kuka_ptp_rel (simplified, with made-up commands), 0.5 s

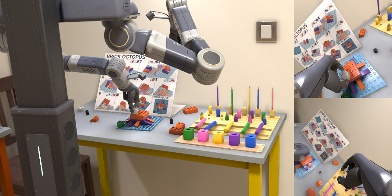R joints 83 70 -55 121 76 -94 16, 398 -320 312, 0 0 -100, 99 17 0, 9, tips 15 30 124, 15 64 126, 6 43 74, -10 40 66, -22 40 59. L joints -5 61 -95 88 24 -86 94, 414 -115 75, 0 0 -100, -100 8 0, 15, tips 15 -26 124, 15 -67 125, 7 -45 63, -10 -43 56, -22 -41 51. Torso joints 602. Base. Camera -1179 -675 600, 92 29 -27, 28 -96 -7

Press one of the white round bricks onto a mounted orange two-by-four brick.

R: PTP_REL {A1 -0.09, A2 0.06, A3 -0.01, A4 -0.16, A5 0.00, A6 0.02, A7 -0.04}
R: GRIP(8.3)
L: PTP_REL {A1 0.25, A2 -0.61, A3 -0.46, A4 -0.60, A5 -0.61, A6 1.23, A7 -0.02}
L: GRIP(0.6)
L: SET_thumb({thumb_x 2.9, thumb_y -21.6, thumb_z -11.2})
L: SET_index({index_x 4.6, index_y 19.8, index_z -11.8})
